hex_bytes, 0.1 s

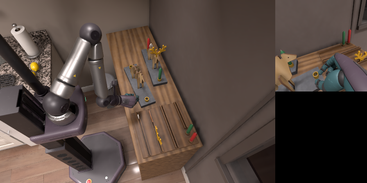R -57 979 601, 26 69 67, 94 0 -35, 4, tips 15 33 124, 15 61 126, 6 43 74, -10 40 66, -22 39 59. Base. Camera 1142, -3 84 54, 100 4 0

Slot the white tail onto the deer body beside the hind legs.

7558507B58AD7F975CF3B800800800800800800800800800800800800800800800800800800
